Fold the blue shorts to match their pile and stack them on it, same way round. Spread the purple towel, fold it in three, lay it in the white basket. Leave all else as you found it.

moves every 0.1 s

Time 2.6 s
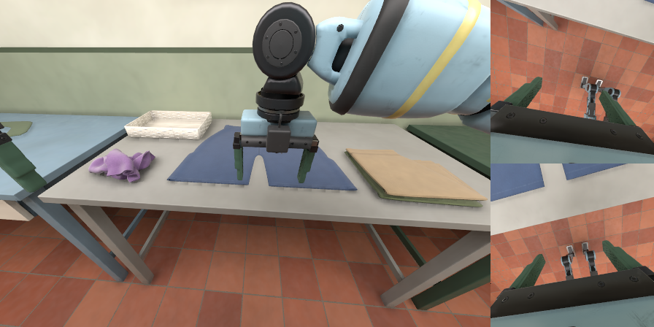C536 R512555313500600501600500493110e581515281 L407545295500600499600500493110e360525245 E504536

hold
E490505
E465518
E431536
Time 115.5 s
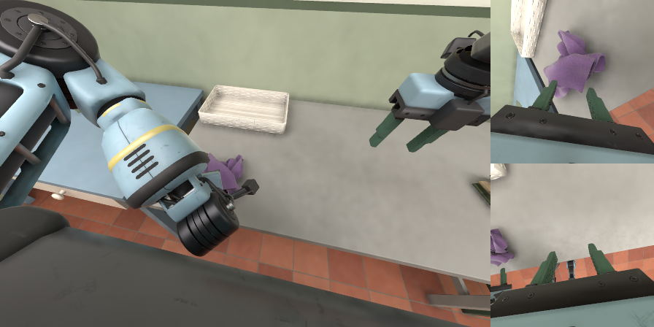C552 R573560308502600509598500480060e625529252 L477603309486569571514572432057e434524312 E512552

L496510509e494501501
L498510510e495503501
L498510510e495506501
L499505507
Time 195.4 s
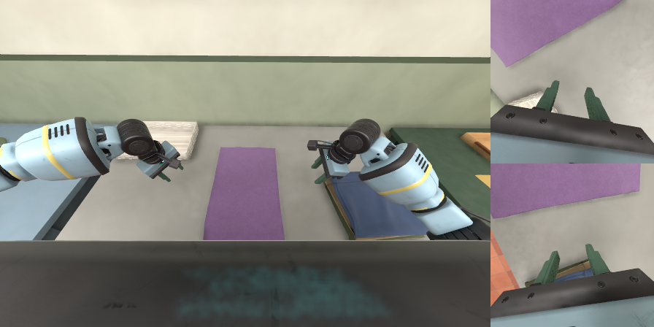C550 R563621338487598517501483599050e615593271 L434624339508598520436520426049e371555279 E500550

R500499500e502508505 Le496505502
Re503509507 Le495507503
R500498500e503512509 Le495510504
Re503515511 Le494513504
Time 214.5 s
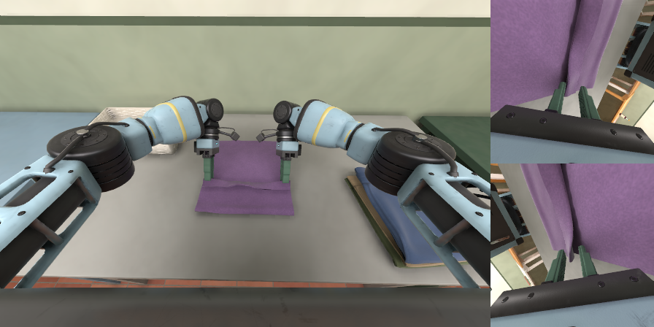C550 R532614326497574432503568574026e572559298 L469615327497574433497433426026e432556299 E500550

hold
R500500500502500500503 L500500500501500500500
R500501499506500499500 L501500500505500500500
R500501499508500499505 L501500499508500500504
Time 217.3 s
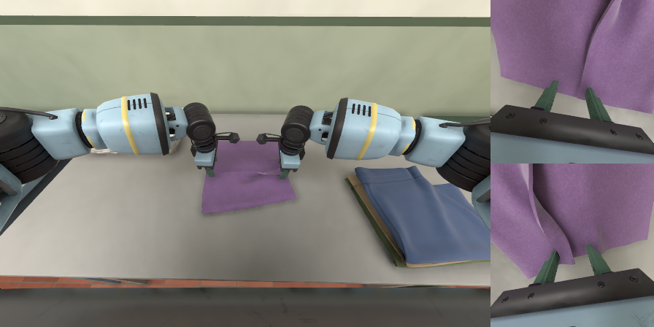C550 R532616340501599514504486599053e596548293 L471617340500599513496513401052e405545294 E500550

R501494512 L500494512
R501491511498500500495 L500491511498500500495
R500492509 L501491508
R500491508498500500500 L501490508498500500497
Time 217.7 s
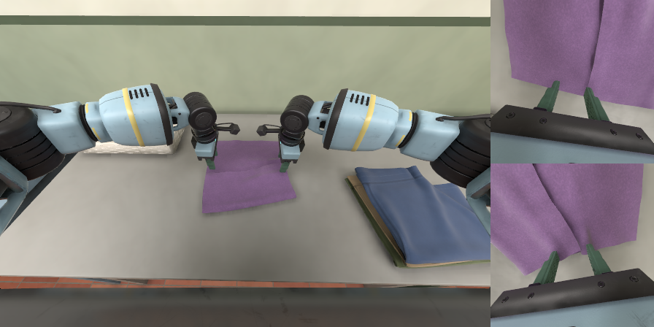C550 R532612345501599511504489599053e594547294 L471613345500599510496510401044e408544295 E500550

R501491507498500500500 L500491507497500500500
R500491507498500500490 L500491506
R500492506498500500500 L501492505498500500500
R500492504497500500500 L501492505498500501496
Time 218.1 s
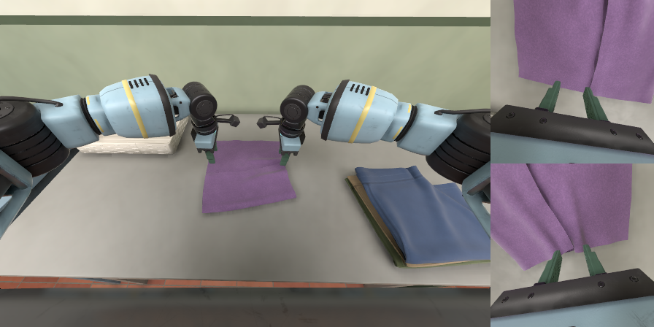C550 R532608348500600507504493600042e591546295 L471609348500600507496507400040e410543296 E500550

R501492504 L500492504498500500500
R501494503499500500500 L500494503498500500500
R500497501499500500500 L500497501
hold
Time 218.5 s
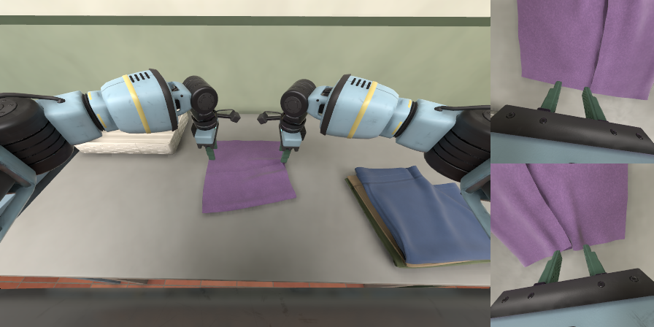C550 R532606348500600505504495600042e590545295 L471607349500600504496504400040e412542297 E500550

hold
hold
R500501492499497500494 L499500490500496500495
R500501484499494500488 L499501479499493500490
R501501479498492500500 L500502471498492500500e486497495
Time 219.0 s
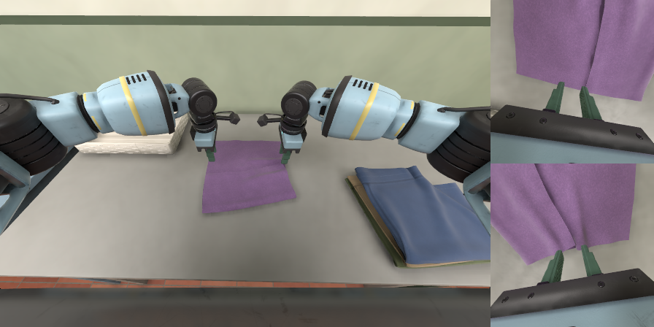C550 R532607345500600504499496600030e592545295 L471607344500600504501504400030e409542296 E500550

R501503477498491500496 L500503467498491500495e486497495
R501505475498491500500 L500505466498491500500e485498494
R501506475498493500500 L500508465498492500500
R500507476498495500500 L500508465498494500500
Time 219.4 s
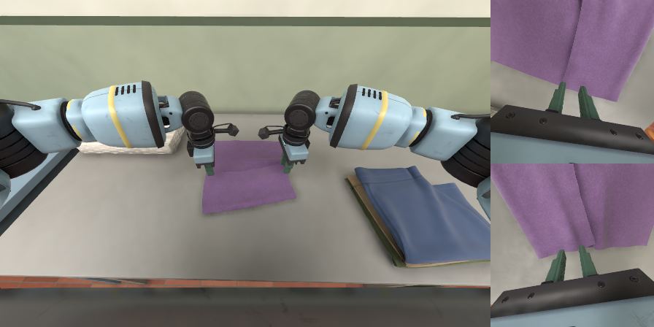C550 R533609335500600502487498599026e597546293 L471610330500600502514502401025e403541294 E500550

R500509477498497500500e507501497 L500509466
R500511479499498500500 L500511469499499500500
R500513482500499500497 L500514472
R499515484500500500497 L500515477
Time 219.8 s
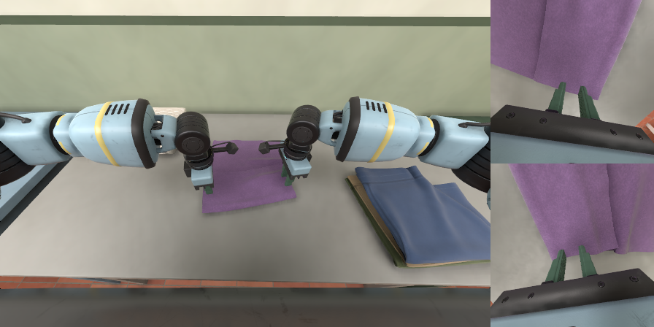C550 R533613326500600501483499599023e600547291 L471614316500600501517501401025e399544292 E500550

R499514488 L500514481500500500500e496504498
R500509493 L500508489
L500502497
hold
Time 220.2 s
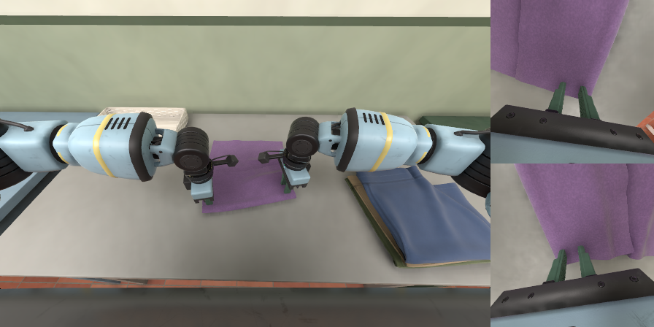C550 R532617322500600501484499599023e601549290 L471618310500600501517501401025e398545291 E500550

hold
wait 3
R500501500 L500501500
R500502500 L500502500
R500502500 L500502500
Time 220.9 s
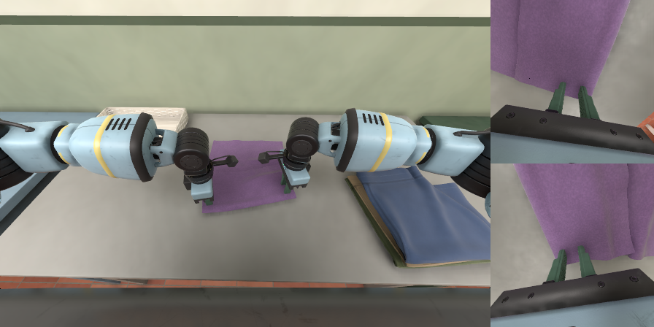C550 R532618322500600501484499599023e601549290 L471618310500600500517501401025e398545291 E500550

R500502500 L500502500
R500502500 L500502500
R500502500 L500502500
R500503500 L500502500
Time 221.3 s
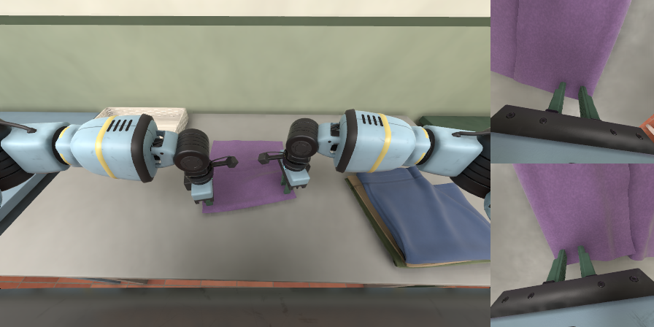C550 R532618322500600501484499599023e601550290 L471619310500600501517501401025e398546291 E500550

R500502500 L500502500
L501502500500500500497
hold
L500501500
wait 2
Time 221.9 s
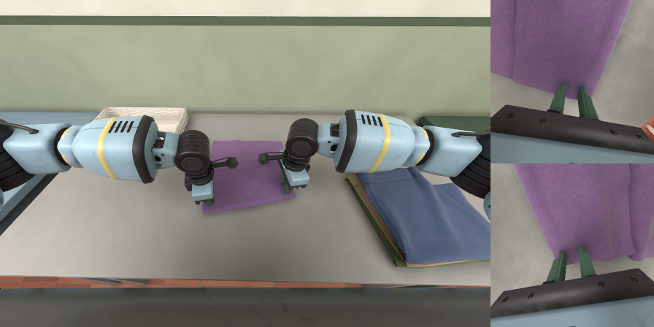C550 R532618322500600501484499599023e601550290 L471620310500600501517501401022e398546291 E500550

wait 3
R500502500499499500500 L500501500499500499500
R500502499499500500500 L500501500499501499500
R499501498 L499502500
R499501497500502500500 L499502500500502500500
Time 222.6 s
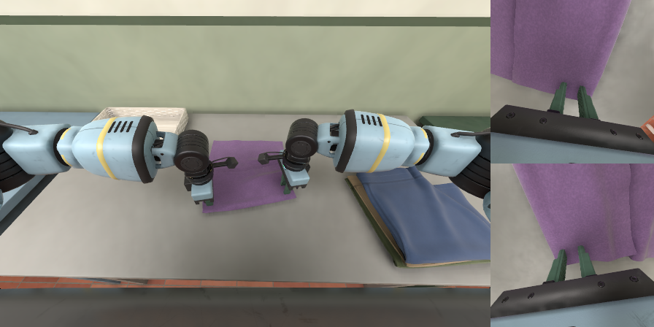C550 R532618322500600500484500599023e601550290 L471620310500600500516500401022e398546291 E500550

R498502495500503500500 L498501500500503500500
R498502493499503500500 L497501501500504500500
R498501492499504500500 L497502501500505500500
R497502491499505500500 L496502501500505500500
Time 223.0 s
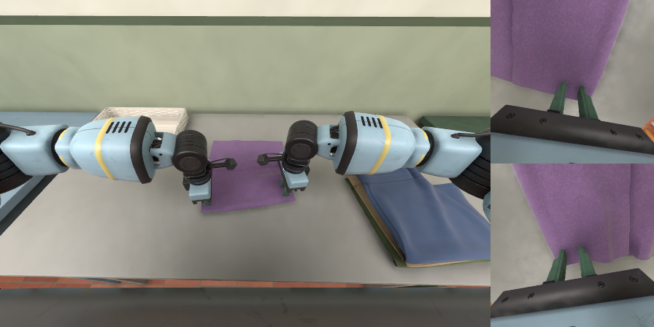C550 R531618320500600500489500599023e601550290 L470620311501600500510500401022e397547291 E500550

R497502489500506500500 L496501500500506501500
R497502488500506500500 L495501500500506501500
R497502487499506500500 L495502501500505500500
R497501487499506500500 L496502501500505500500
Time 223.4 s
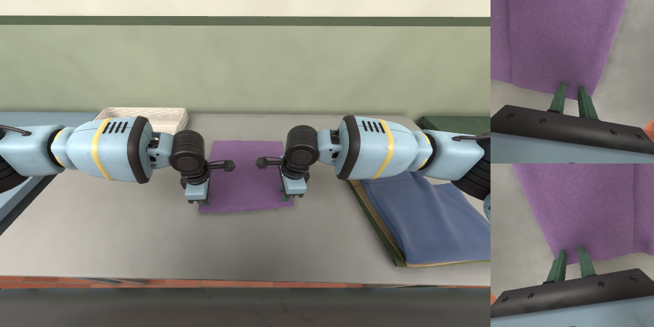C550 R530619315500600500497500600023e602551290 L468620311501600500502500400022e396546290 E500550

R497502487499505500500 L496501500500505500500
R498502487500504500500 L496501500500504500500
R499501488 L497502500
R499502489499501500500 L498502499500501501500
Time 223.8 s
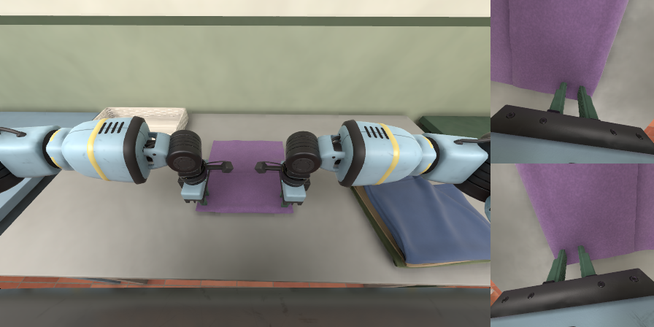C550 R529619310500600500503500600023e602551289 L467620311501600500497500400022e395546289 E500550

R499502490 L498501498
R499501490 L499502496
R500502490 L499502493
R500502491 L499501491
